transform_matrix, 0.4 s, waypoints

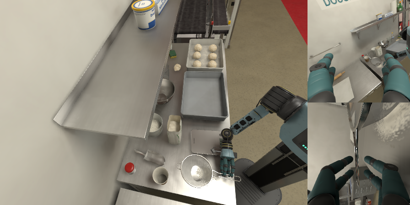R 322 -161 60, 69 68 -24, -12 -22 -97, 24, tips 19 -20 131, 19 20 131, -19 20 131, -19 -20 131. L 357 356 610, 37 -92 -12, -88 -30 -36, 112, tips 19 66 131, 19 -66 131, -19 -66 131, -19 66 131. Camera 668 -130 1050, -23 -57 -79, -83 54 -14
right matrix: 0.714 -0.123 0.689 0.322 -0.696 -0.222 0.683 -0.161 0.069 -0.967 -0.244 0.060; gripper: 0.024; thumb: 0.019 -0.020 0.131; index: 0.019 0.020 0.131; middle: -0.019 0.020 0.131; ring: -0.019 -0.020 0.131
left matrix: -0.294 -0.883 0.366 0.357 -0.234 -0.305 -0.923 0.356 0.927 -0.357 -0.117 0.610; gripper: 0.112; thumb: 0.019 0.066 0.131; index: 0.019 -0.066 0.131; middle: -0.019 -0.066 0.131; ring: -0.019 0.066 0.131

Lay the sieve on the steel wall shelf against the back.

right matrix: 0.714 -0.123 0.689 0.326 -0.696 -0.222 0.683 -0.157 0.069 -0.967 -0.244 0.060; gripper: 0.010; thumb: 0.019 -0.011 0.131; index: 0.019 0.013 0.131; middle: -0.019 0.013 0.131; ring: -0.019 -0.013 0.131
left matrix: -0.294 -0.883 0.366 0.357 -0.235 -0.304 -0.923 0.356 0.926 -0.358 -0.118 0.610
